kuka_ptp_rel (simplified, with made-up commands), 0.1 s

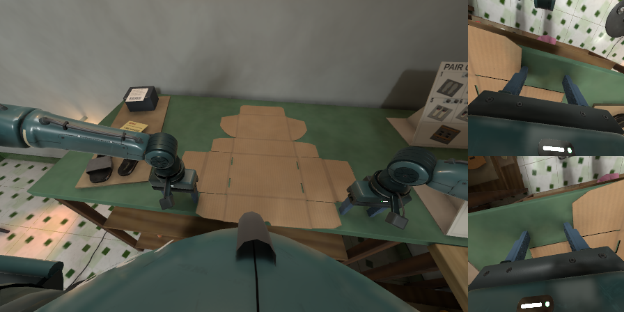R joints 67 75 -88 121 74 -77 48, 350 -329 13, 0 -2 -100, 0 100 -2, 68. L joints 94 48 -119 124 77 -67 78, 348 186 12, 0 1 -100, 0 100 1, 70. Torso joints 411. Base. Head 5 48. Camera 106 7 487, 67 6 -74, 9 -100 0

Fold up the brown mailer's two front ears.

R: PTP_REL {A1 0.10, A2 -0.07, A3 -0.08, A4 0.15, A5 -0.03, A6 -0.06, A7 0.22}
R: GRIP(69.9)
L: PTP_REL {A1 -0.04, A2 -0.05, A3 0.00, A4 0.00, A5 -0.06, A6 0.02, A7 0.08}
L: GRIP(71.0)
